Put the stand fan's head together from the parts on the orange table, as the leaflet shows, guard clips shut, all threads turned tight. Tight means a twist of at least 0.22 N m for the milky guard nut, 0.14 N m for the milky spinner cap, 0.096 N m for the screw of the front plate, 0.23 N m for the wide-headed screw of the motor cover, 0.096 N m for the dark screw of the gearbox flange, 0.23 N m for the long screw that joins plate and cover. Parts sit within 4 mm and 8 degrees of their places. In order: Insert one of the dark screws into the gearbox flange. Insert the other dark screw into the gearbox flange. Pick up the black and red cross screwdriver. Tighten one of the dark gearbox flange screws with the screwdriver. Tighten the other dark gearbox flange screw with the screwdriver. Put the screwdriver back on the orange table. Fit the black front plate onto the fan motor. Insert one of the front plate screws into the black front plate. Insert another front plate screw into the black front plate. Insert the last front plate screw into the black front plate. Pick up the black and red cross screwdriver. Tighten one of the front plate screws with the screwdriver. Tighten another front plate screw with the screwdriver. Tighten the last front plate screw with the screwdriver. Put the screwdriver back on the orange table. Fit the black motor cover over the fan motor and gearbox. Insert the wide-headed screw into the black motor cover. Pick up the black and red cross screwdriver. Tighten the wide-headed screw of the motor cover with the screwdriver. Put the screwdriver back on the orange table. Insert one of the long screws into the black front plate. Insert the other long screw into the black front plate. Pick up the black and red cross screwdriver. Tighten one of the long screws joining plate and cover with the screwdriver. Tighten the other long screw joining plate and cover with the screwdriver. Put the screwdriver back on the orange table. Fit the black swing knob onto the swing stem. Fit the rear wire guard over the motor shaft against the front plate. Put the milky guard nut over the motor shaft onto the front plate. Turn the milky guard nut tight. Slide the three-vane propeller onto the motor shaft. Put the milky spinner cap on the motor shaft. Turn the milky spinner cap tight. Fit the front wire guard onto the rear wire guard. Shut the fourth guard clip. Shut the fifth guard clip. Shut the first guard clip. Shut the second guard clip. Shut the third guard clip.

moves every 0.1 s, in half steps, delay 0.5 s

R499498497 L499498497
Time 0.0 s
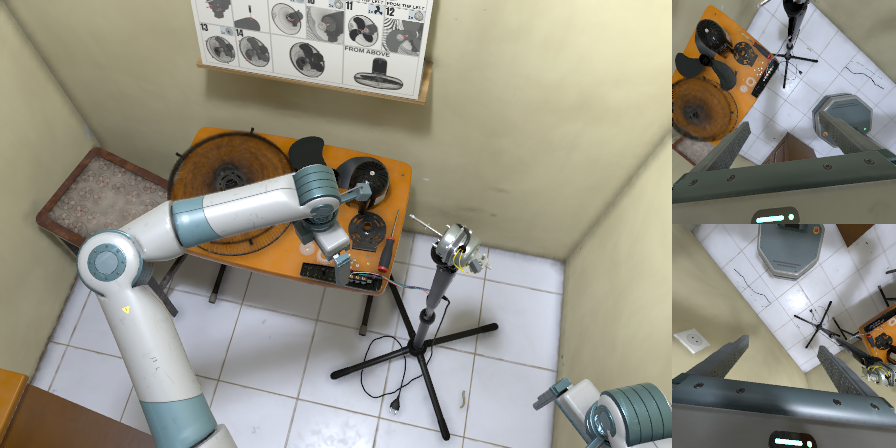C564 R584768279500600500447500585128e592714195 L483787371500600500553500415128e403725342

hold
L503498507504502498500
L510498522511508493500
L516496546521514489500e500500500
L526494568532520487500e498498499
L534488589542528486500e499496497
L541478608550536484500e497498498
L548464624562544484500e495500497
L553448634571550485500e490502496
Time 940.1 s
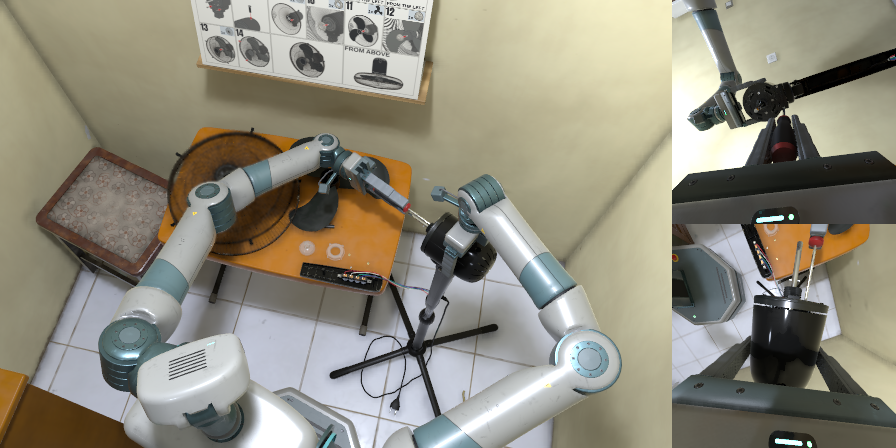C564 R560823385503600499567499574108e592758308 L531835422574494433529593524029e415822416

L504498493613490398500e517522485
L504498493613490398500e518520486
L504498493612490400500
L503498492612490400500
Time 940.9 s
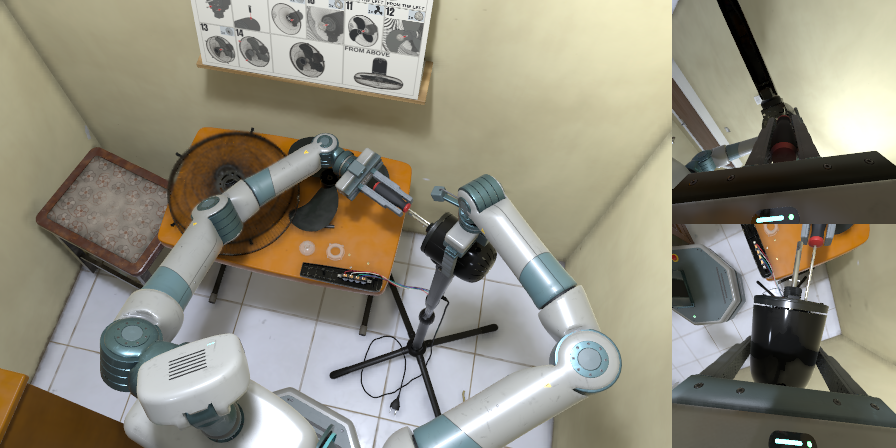C564 R560823385503600499567499574108e592758308 L531834422574494433559459569029e417831411

hold
hold
hold
hold
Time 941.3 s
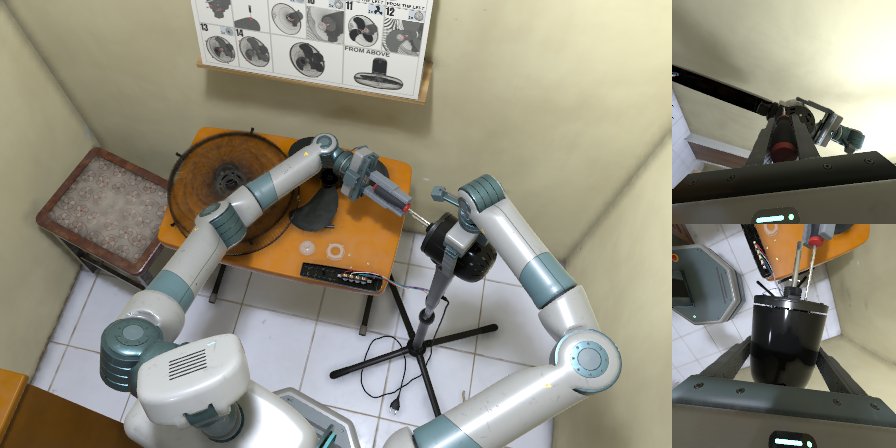C564 R560823385503600499567499574108e592758308 L531835422574494433520407530029e418834409

L497498498
L492498502494500506500
L491498504465502530500
L492498505432506559500
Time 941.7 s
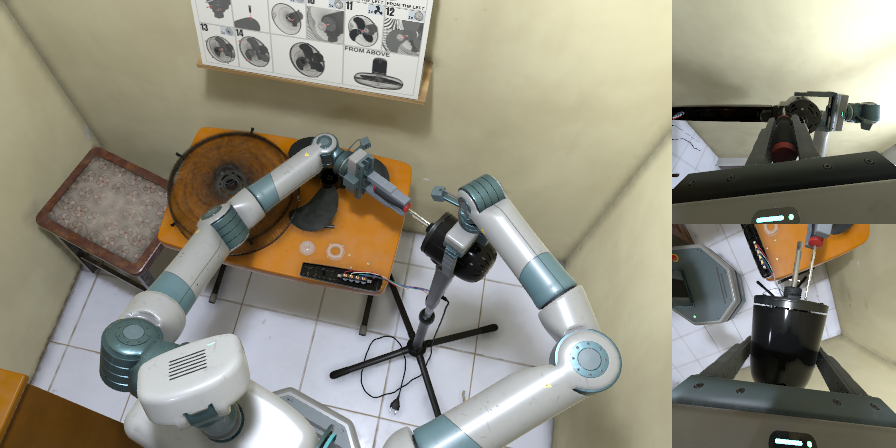C564 R560823385503600499567499574108e592758308 L531835422574494433507402516029e419834409

L496498502406508583500
L497498501394510594500e496472514
L498498499389510598500
L498498499388510600500
L498498499387510602500
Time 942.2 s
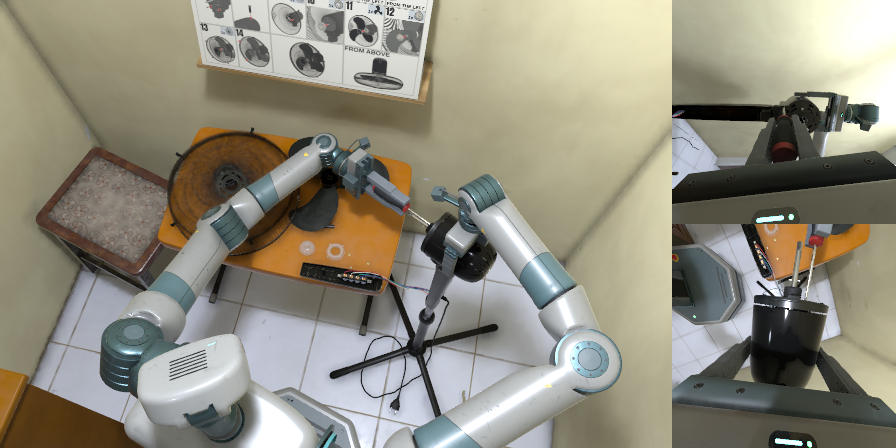C564 R560823385503600499567499574108e592758308 L530835422574494433515404525029e418834409

L498496499387510602500
L498498499387510602500
L498498499387508602500
L498498499387508602500
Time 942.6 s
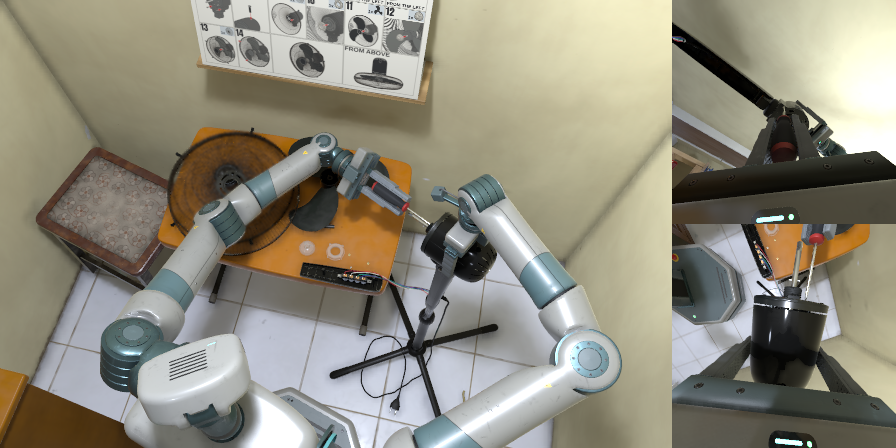C564 R560823385503600499567499574108e592758308 L530835422574493433556450566029e417830411

L498498499387510602500e501470513
L498498499387510602500
L498498499388510600500
L498498499387510602500
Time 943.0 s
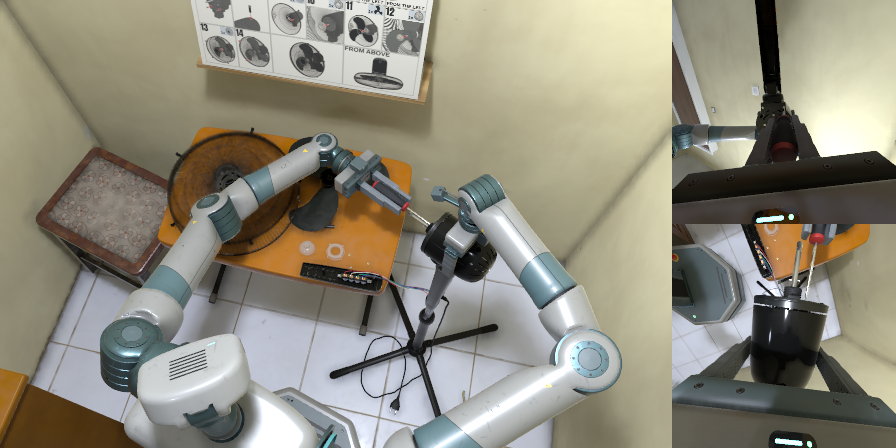C564 R560823385503600499567499574108e592758308 L530835422574493433566530569029e415827414

L498498499387508602500
L498498499387508602500e508468514
L498498499387510602500
L498498499388510600500
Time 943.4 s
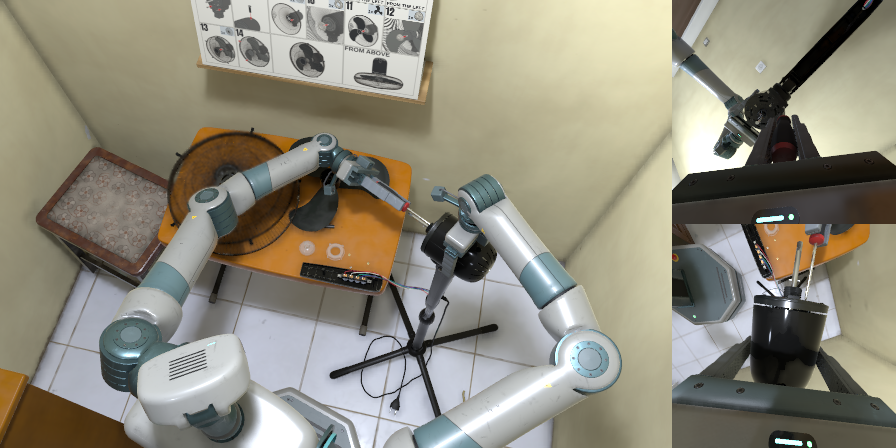C564 R560823385503600499567499574108e592758308 L530835422574494433533590528029e414822416

L498498499388510600500
L499498497387510602500
L498498499387510602500
L497498498387510602500e515468507
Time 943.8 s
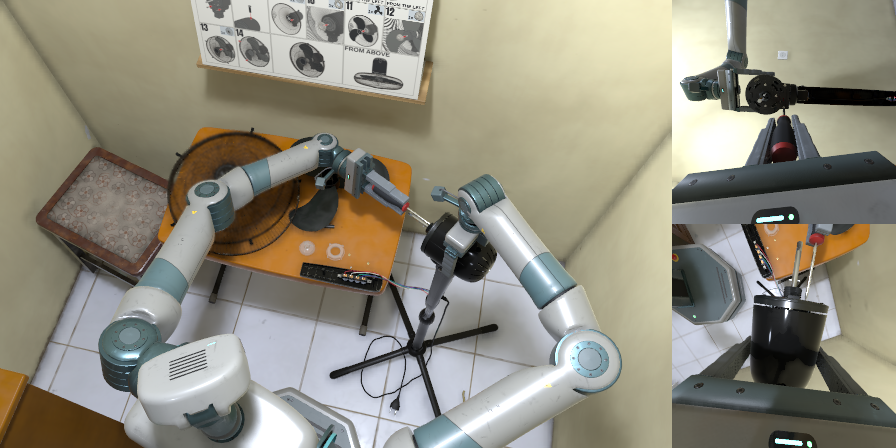C564 R560823385503600499567499574108e592758308 L530835423574494433479593468029e414818418

L497498498387510602500
L498498496387510602500
L499498497387510602500
L499498497388510600500
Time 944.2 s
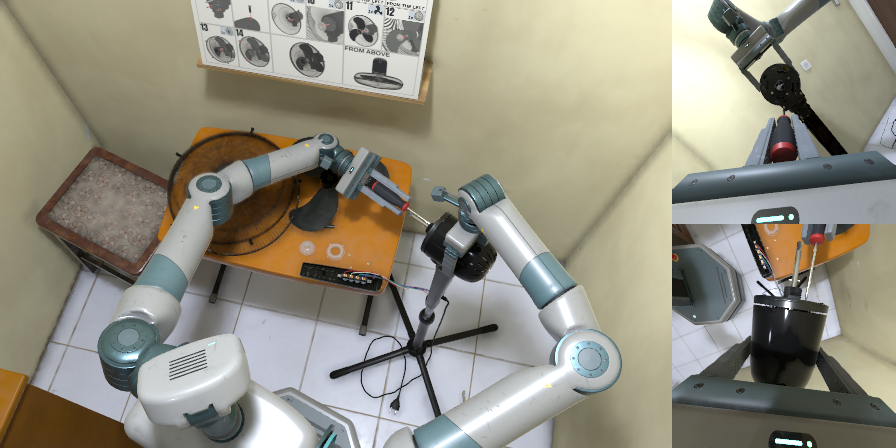C564 R560823385503600499567499574108e592758308 L530835423574494433439535429029e415813419

L498498499388510600500
L497498498388510600500e522472502
L498498496390510597500
L498496496411508579500
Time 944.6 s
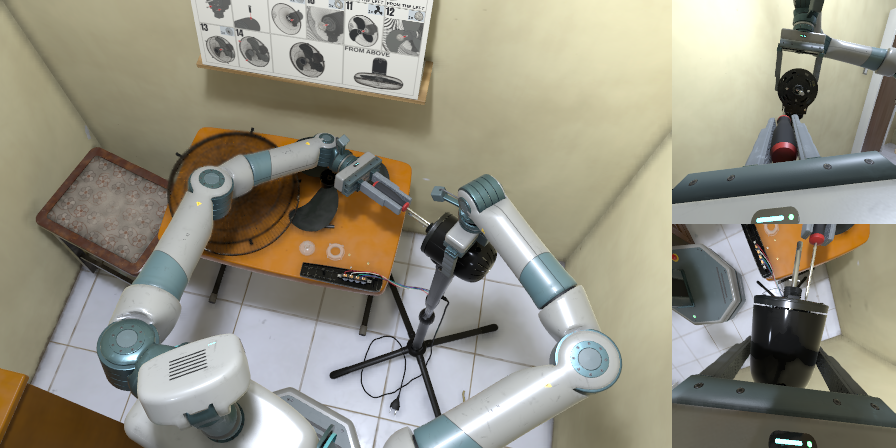C564 R560823385503600499567499574108e592758308 L530835422574494433438455436029e416808420

L499496497436506557500
L498496499457504539500
L498498499467502531500
L498498499469502528500
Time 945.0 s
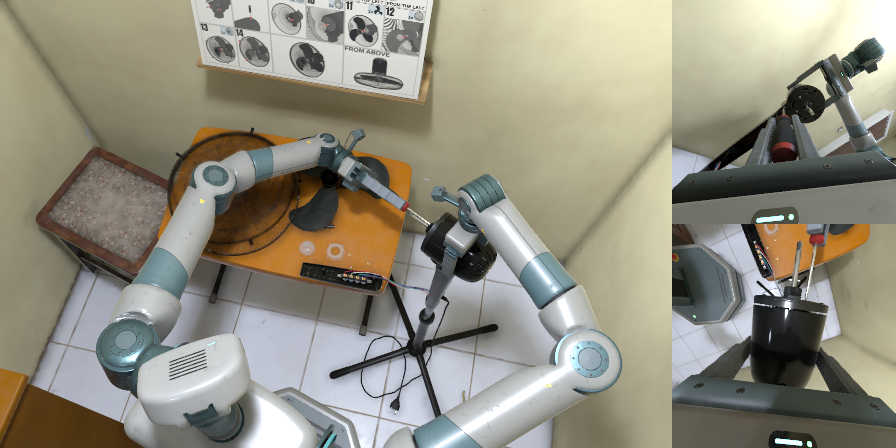C564 R560823385503600499567499574108e592758308 L530835423574494433477404483029e418804421

L499498497470502526500e523480498
L499498494470504526500e545458495
L499498497476502523500e553446495
L498496499485502517500
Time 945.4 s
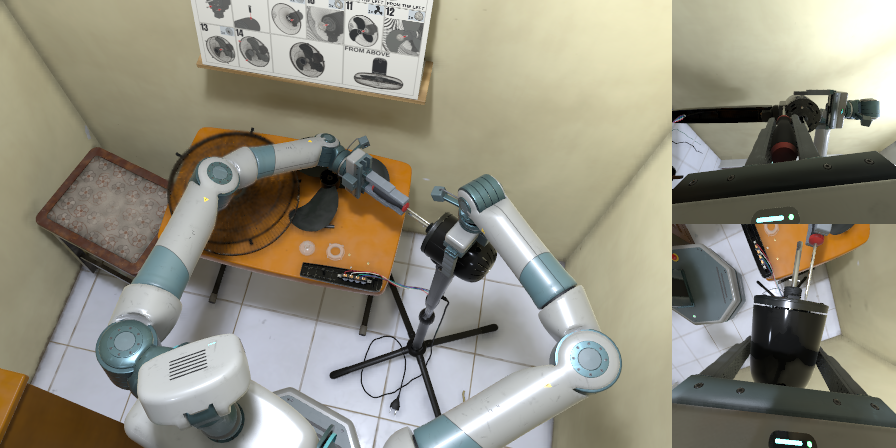C564 R560823385503600499567499574108e592758308 L530835422574494433509402519029e419802421

hold
L497498501
hold
hold
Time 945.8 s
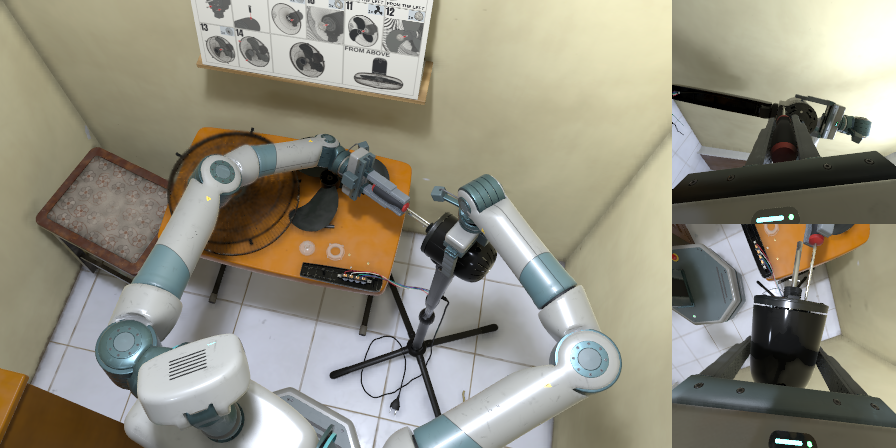C564 R560823385503600499567499574108e592758308 L530835422574493433523409535029e423796421

hold
L499498497
L502496497
L505496492
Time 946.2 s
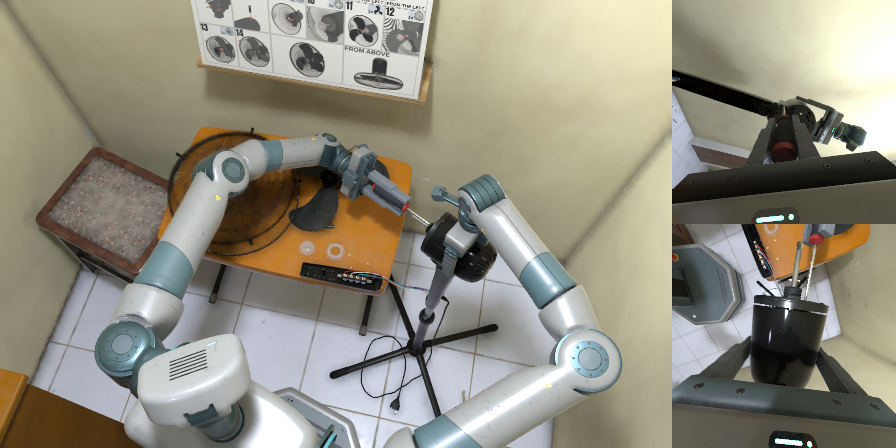C564 R560823385503600499567499574108e592758308 L530835422574494433528412539029e425793421

L509496489
hold
L505498492
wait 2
L504498493533496469500
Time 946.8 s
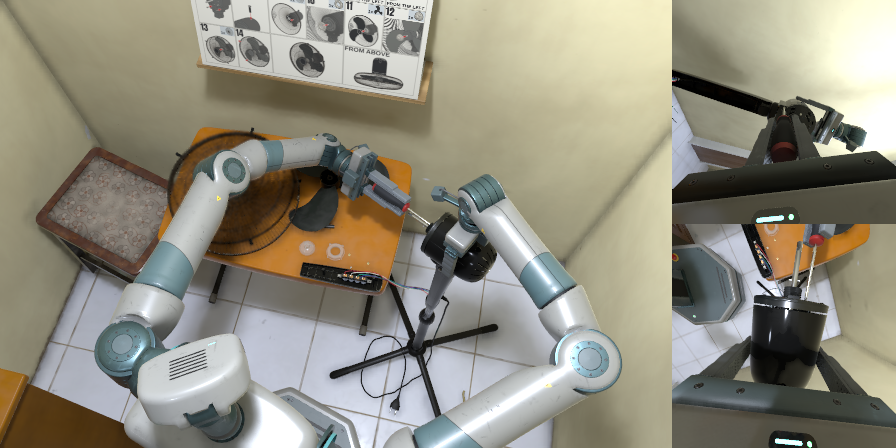C564 R560823385503600499567499574108e592758308 L531835422574494433528413539029e425793421

L505498492566494440500
L505498492595492416500
L504498493606490406500
L505498492611490402500
L505498492612490400500
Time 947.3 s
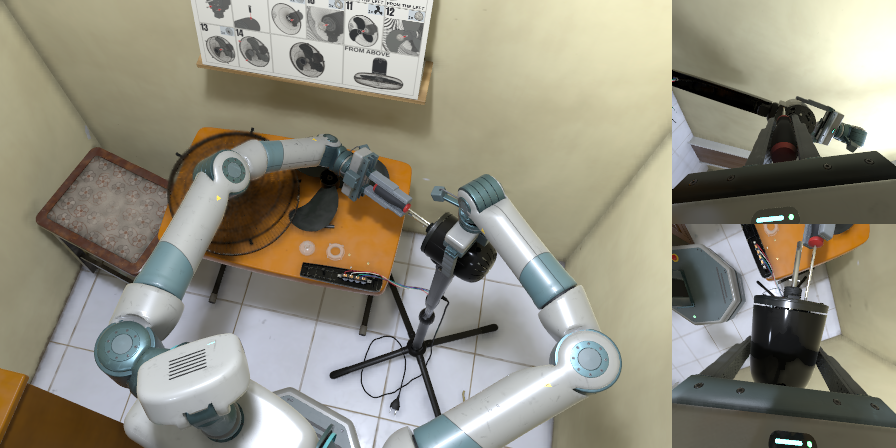C564 R560823385503600499567499574108e592758308 L531835422574494433526411537029e425793421

L505498492612490400500
L505498492612490400500
L505498492612490400500
L505498492613490398500
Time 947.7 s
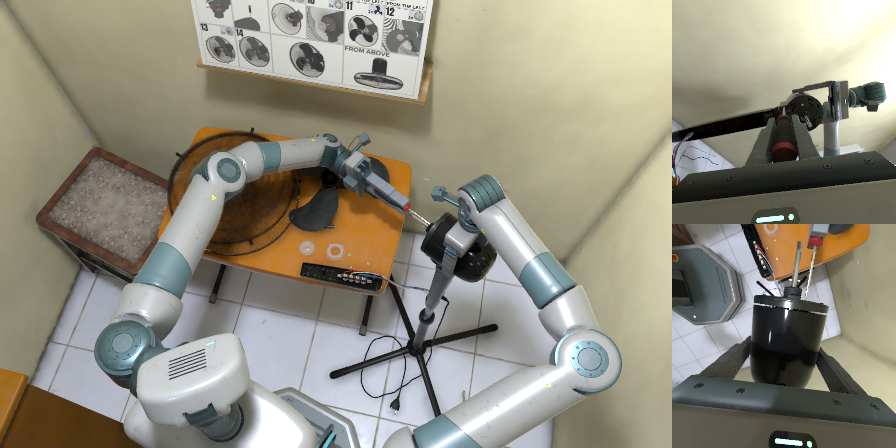C564 R560823385503600499568499574108e592758308 L531835422574494433479403486029e422797421

L505498492613490398500e497532493
L507498493613490398500
L507498493615490399500
L507498493615490399500
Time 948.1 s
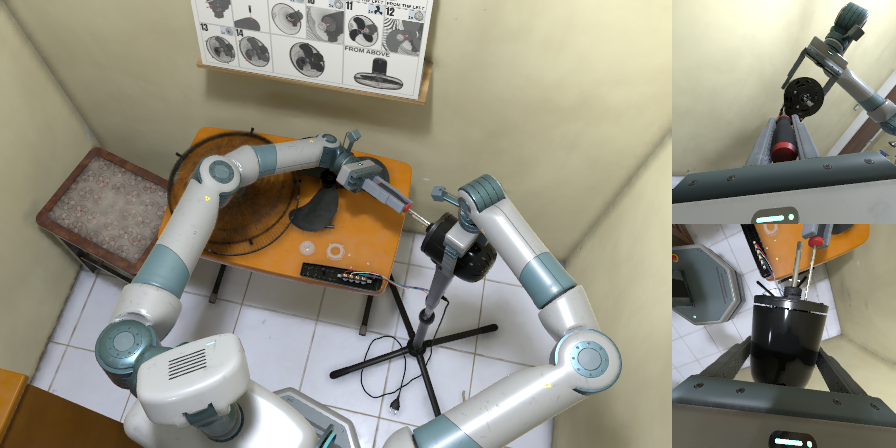C564 R560823385503600499568499574108e592758308 L531835422574494433440451438029e419801421

L505498492613490398500
L505498492613490398500e499532490
L505498492613490398500e502532489
L505498492613490398500e503532488
